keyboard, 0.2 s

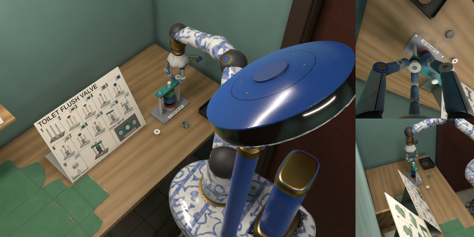R 5 1305 1286, 0 100 0, -59 0 -80, 28, tips 0 -22 146, 19 11 147, -19 11 146. Base. Camera 1472, 0 78 63, 100 0 0

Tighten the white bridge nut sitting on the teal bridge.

> e2 x7 thumb 0 2 0 index -2 -1 -1 middle 2 -1 -1
